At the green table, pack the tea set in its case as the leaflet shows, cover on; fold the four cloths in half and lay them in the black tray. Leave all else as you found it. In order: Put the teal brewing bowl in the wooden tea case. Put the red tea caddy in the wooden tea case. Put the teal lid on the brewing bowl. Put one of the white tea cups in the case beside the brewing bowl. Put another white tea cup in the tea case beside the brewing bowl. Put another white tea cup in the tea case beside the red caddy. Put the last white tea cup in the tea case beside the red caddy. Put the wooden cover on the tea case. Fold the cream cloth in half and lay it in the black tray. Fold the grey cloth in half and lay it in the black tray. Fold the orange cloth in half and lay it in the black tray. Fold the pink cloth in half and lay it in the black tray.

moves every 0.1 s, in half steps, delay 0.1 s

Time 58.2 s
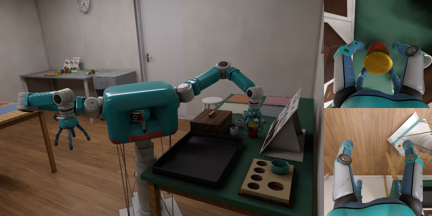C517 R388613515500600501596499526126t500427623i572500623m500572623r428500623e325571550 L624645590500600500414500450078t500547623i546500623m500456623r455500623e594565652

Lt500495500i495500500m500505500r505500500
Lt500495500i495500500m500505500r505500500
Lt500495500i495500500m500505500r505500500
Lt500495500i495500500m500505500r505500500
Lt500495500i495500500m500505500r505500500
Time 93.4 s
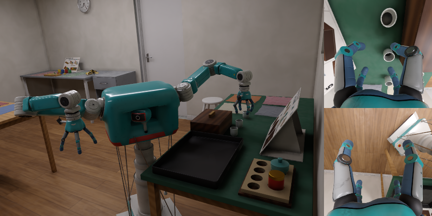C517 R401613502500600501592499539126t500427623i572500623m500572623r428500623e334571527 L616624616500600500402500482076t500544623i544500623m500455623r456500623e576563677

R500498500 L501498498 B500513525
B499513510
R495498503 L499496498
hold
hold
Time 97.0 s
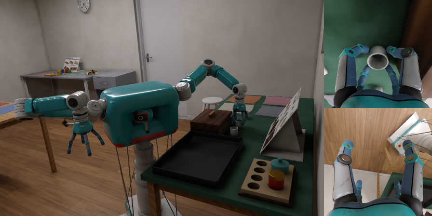C517 R410614497500600501589499546126t500427623i572500623m500572623r428500623e341571517 L615648629500600500403500474055t500533623i535500623m500465623r465500623e574564682

Lt500495500i495500500m500505500r505500500
Lt500495500i495500500m500505500r505500500
Lt500495500i495500500m500505500r505500500
Lt500495500i495500500m500504500r505500500
Lt500501500i494500500m500499500r505500500
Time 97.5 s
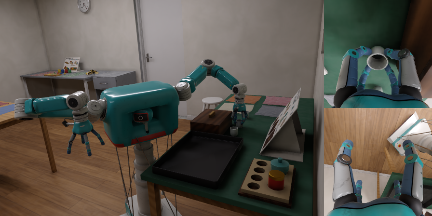C517 R410614497500600501589499546126t500427623i572500623m500572623r428500623e341571517 L615648629500600500403500474042t500527623i528500623m500471623r472500623e574564682

Lt500499500i498500500m500502500r501500500
Lt500493497i491500496m500510497r508500497
Lt500487495i484500493m500517494r515500494
Lt500485493i479500490m500521491r520500491
Lt500486494i480500491
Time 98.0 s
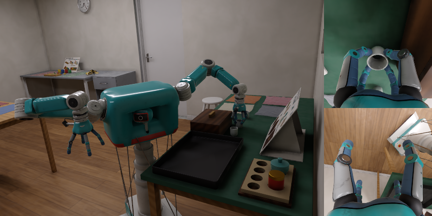C517 R410614497500600501589499546126t500427623i572500623m500572623r428500623e341571517 L615648629500600500403500474040t500525623i526500623m500473623r474500623e574564682

hold
hold
L500476500
L501450498
L501430490500502500500
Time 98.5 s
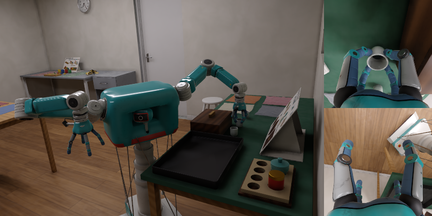C517 R410613497500600501589499546126t500427623i572500623m500572623r428500623e341571517 L615645629500600500403500474039t500525622i526500623m500473623r474500623e573564682

L502420478499504502500e499502502
L496432453499508502500e518506488
L489448429500510500500e534504472
L485468415502510501500
L484482411500510500500
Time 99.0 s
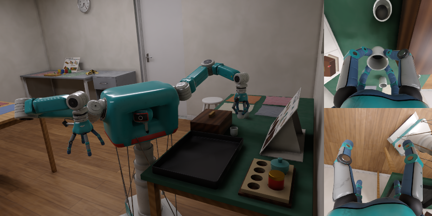C517 R410614497500600501589499546126t500427623i572500623m500572623r428500623e341571517 L613627614500600500402500481039t500525622i526500623m500473623r474500623e578564678

L484492411500512500500
L482496411500512500500
L482498409500510500500
L482496409500510500500
L482496409500510500500
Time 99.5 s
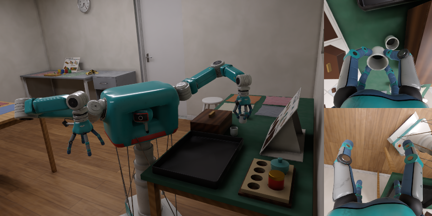C517 R410613497500600501589499546126t500427623i572500623m500572623r428500623e341571517 L609627591500600500400500490039t500525622i526500623m500473623r474500623e589565664

L480496408498510499500
L482498409498512499500
L482498409500512500500e526508414
L484496409500510500500e519504410
L487496408498510499500e513504410
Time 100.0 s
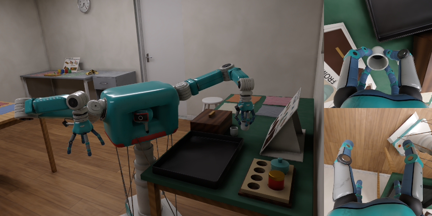C517 R410614497500600501589499546126t500427623i572500623m500572623r428500623e341571517 L603626563500600500400500502039t500525622i526500623m500473623r474500623e600567636

L487498408498510499500
L489498408500510500500
L493498409500510500500
L495498408498508499500
L497502408498508499500
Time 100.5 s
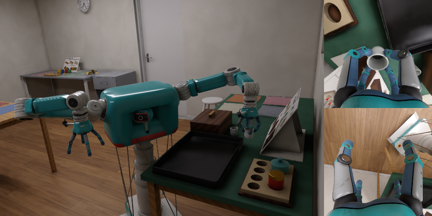C517 R410614497500600501589499546126t500427623i572500623m500572623r428500623e341571517 L601627539499600500401499510039t500525622i526500623m500473623r474500623e601570615

L499504409498508499500
L503508408499508498500
L505512408499508498500
L509518411500506500500
L513524417498506499500
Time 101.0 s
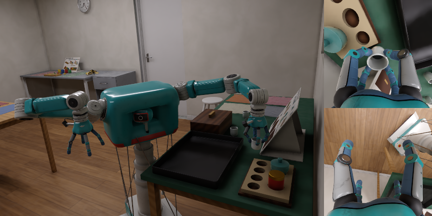C517 R410614497500600501589499546126t500427623i572500623m500572623r428500623e341571517 L601631511499600500402499518039t500525622i526500623m500473623r474500623e590577583

L511530441
L510530468
L507518487
hold
hold
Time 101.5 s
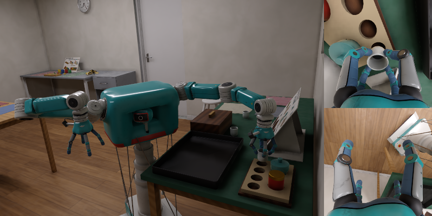C517 R410614497500600501589499546126t500427623i572500623m500572623r428500623e341571517 L603637502500600500402500520039t500525622i526500623m500473623r474500623e582582572

hold
hold
hold
L499494502
hold
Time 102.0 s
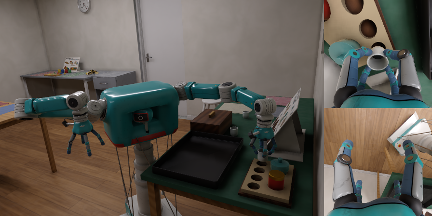C517 R410614497500600501589499546126t500427623i572500623m500572623r428500623e341571517 L603637502500600500402500519039t500525622i526500623m500473623r474500623e583582572

hold
hold
L499500502
L498504501
L497510503
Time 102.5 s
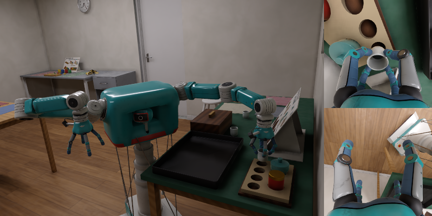C517 R410614497500600501589499546126t500427623i572500623m500572623r428500623e341571517 L603638502500600499402500519039t500525622i526500623m500473623r474500623e583582572

L497514503
L499516502
L500514500
L499510502
L499506502
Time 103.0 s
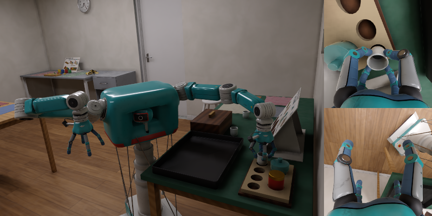C517 R410614497500600501589499546126t500427623i572500623m500572623r428500623e341571517 L603642502500600500402500520039t500525622i526500623m500473623r474500623e583584573

hold
hold
hold
L498502501
L498508501
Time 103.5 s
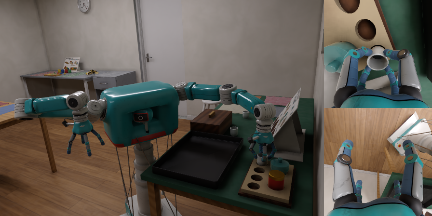C517 R410614497500600501589499546126t500427623i572500623m500572623r428500623e341571517 L603643502500600499402500519039t500525622i526500623m500473623r474500623e583585573

L499510502
L499508502
hold
L500498500
hold
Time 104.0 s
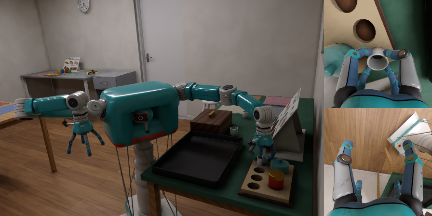C517 R410614497500600501589499546126t500427623i572500623m500572623r428500623e341571517 L603646502500600499402500519039t500525622i526500623m500473623r474500623e583586573

L499496502
hold
hold
Lt500490496i485500494m499515494r515500494
Lt500497499i495500498m500505498r505500498
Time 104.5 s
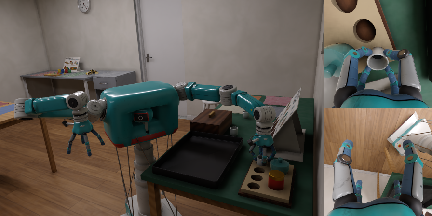C517 R410614497500600501589499546126t500427623i572500623m500572623r428500623e341571517 L603646502500600499402500520039t500525623i526500623m500473623r474500623e583586573

Lt500501500i501500500m500499500r499500500
Lt500502500i502500500m500498500r498500500
Lt500503500i503500500m500497500r497500500
Lt500504500i504500500m500496500r496500500
Lt500507500i506500500m500494500r493500500
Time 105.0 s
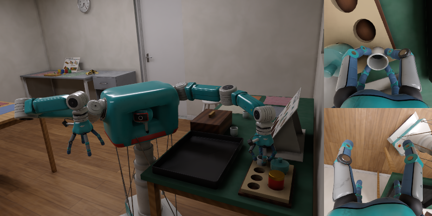C517 R410614497500600501589499546126t500427623i572500623m500572623r428500623e341571517 L603646502500600499402500519047t500529623i530500623m500469623r471500623e583586573

Lm500496500
Li504500500
hold
hold
hold
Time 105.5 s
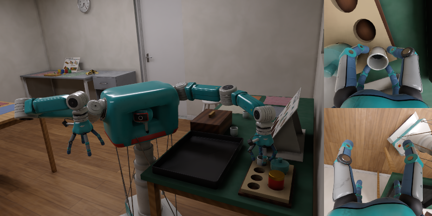C517 R410614497500600501589499546126t500427623i572500623m500572623r428500623e341571517 L603646502500600499402500519056t500535623i535500623m500465623r465500623e583586573

L498474501t500505500i505500500m500495500r495500500
L497450505
L493436527500496500500
Re500500500 L489434551502490501500e540450560
L489448576502488501500
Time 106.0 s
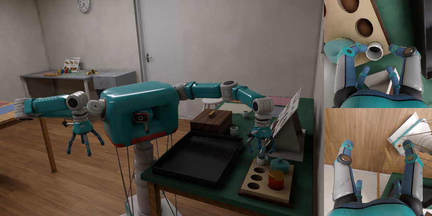C517 R410614496500600501589499546126t500427623i572500623m500572623r428500623e341571517 L602635506500600500401500517065t500539623i539500623m500461623r461500623e586581576

L487466592500488500500
L489480598499488502500
L491488599501486502500
L495492600502486501500
L497494600500488500500
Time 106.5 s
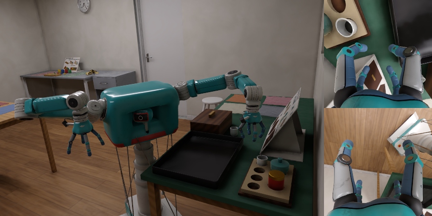C517 R410614497500600501589499546126t500427623i572500623m500572623r428500623e341571517 L600628534500600500400500503066t500540623i540500623m500461623r461500623e600571607

L501496601500488500500
L503496600502488501500
L504496598501488502500
L502496598499488502500
L501496599502486501500
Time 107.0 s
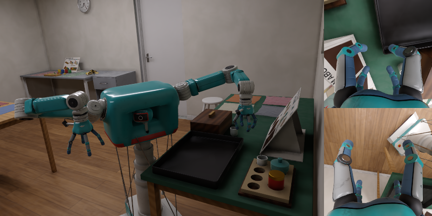C517 R410614497500600501589499546126t500427623i572500623m500572623r428500623e341571517 L601628559500600499400500493066t500540623i540500623m500461623r460500623e601569629

L501498599502486501500
L499500599500488500500
L495502598500488500500
L491514597500488500500
L489524590502488501500
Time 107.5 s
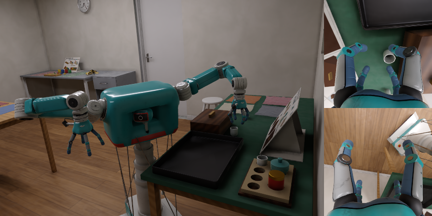C517 R410613497500600501589499546126t500427623i572500623m500572623r428500623e341571517 L600628586500600499402500480066t500540623i540500623m500461623r460500623e594565656

L490524572502490501500e464500559
L491520549500494500500
L495510526499496502500
hold
L500498500500500500500
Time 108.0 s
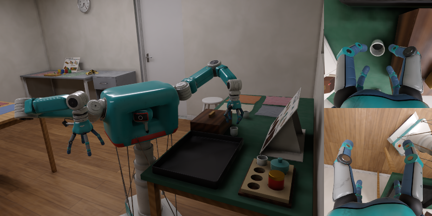C517 R410614497500600501589499546126t500427623i572500623m500572623r428500623e341571517 L598634600500600500404500473066t500540623i540500623m500461623r460500623e585564671

hold
L500498500t500504500i504500500m500496500r496500500
L500504500
L500512500
L500522500m500498500
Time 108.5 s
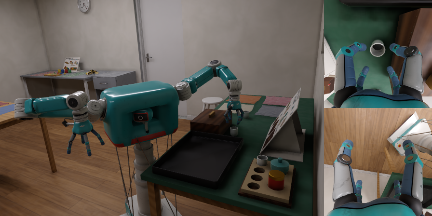C517 R410614497500600501589499546126t500427623i572500623m500572623r428500623e341570517 L598635600500600500403500474072t500543623i542500623m500458623r458500623e585564671

L501526498
L501528498
L500528500
L499528502
L499526502
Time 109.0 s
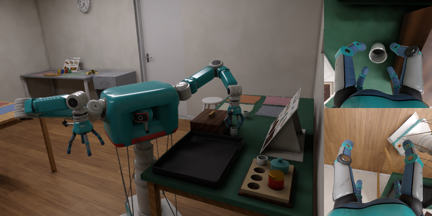C517 R410614497500600501589499546126t500427623i572500623m500572623r428500623e341570517 L598643600500600500403500474073t500543623i543500623m500457623r457500623e586565668

L500522500
L500516500
hold
hold
hold
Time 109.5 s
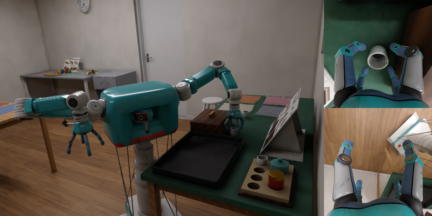C517 R410613497500600501589499546126t500427623i572500623m500572623r428500623e341570517 L598648600500600500403500474073t500543623i543500623m500457623r457500623e588565667

L500498500t500495500i495500500m500505500r505500500
hold
Lt500495500i495500500m500505500
Lt500495500i495500500m500505500r505500500
Lt500495500i495500500m500505500r505500500
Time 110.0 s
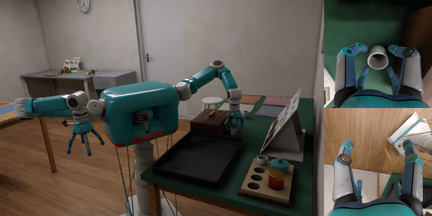C517 R410614497500600501589499546126t500427623i572500623m500572623r428500623e341570517 L598648600500600500403500474062t500538623i538500623m500462623r462500623e588565667

Lt500496500i495500500m500505500
Lt500496500i495500500m500505500r505500500
Lt500496500i495500500m500505500r505500500
Lt500496500i495500500m500505500
Lt500496500i495500500m500505500r504500500
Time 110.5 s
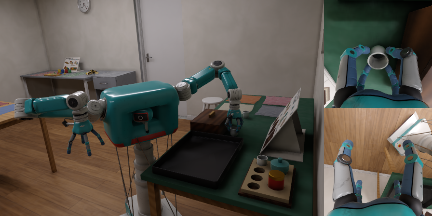C517 R410614497500600501589499546126t500427623i572500623m500572623r428500623e341570517 L598648600500600500403500474049t500531623i531500623m500469623r469500623e588565667

Lt500496500i495500500m500505500r504500500
Lt500496500i495500500m500504500r504500500
Lt500496500i495500500m500504500r504500500
Lt500499500i498500500m500501500r501500500
Lt500495498i491500497m500509497r508500497
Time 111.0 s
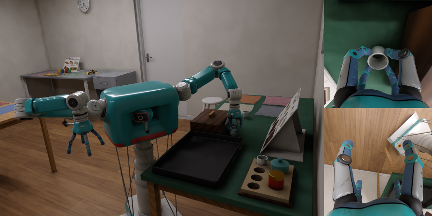C517 R410614497500600501589499546126t500427623i572500623m500572623r428500623e341570517 L598648600500600500403500474041t500527623i527500624m500473623r472500623e588565667

Lt500490496i484500493m500516494r516500494
Lt500486494i479500490m500520491r520500491
Li480500491r519500492
hold
hold
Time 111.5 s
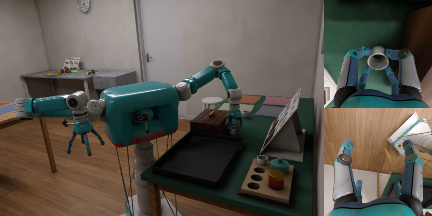C517 R410614497500600501589499546126t500427623i572500623m500572623r428500623e341570517 L598648600500600500403500474038t500526622i526500623m500475622r473500622e588565667

L500476500
L501452498
L502434492500494500500
L503424480500490500500
L501432455500488500500
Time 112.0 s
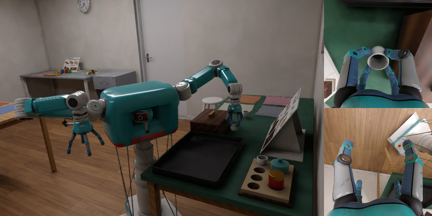C517 R410613497500600501589499546126t500427623i572500623m500572623r428500623e341570517 L599637598500600500404500471038t500526622i526500623m500475622r473500622e586564668

L497450433502486501500
L494466420502486501500
L492476419500486500500
L490486433500490500500
L494494453500494500500
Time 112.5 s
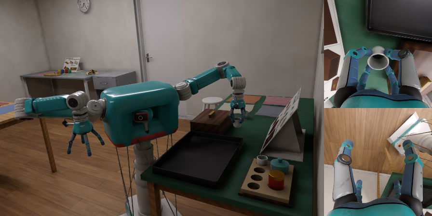C517 R410614497500600501589499546126t500427623i572500623m500572623r428500623e341570517 L598626579500600500409500459038t500526622i526500623m500475622r473500622e595565654

L498496475
hold
L499498502498500499500
hold
L499498502
